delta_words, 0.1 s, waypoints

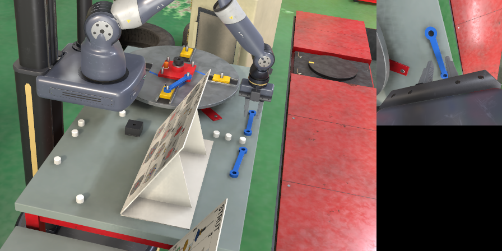R 315 968 1545, 0 100 1, 98 0 -22, 32. Base. Camera 1011, 5 56 83, 100 -9 0

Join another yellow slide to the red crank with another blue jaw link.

R down 29 tipaway 0 B500500500
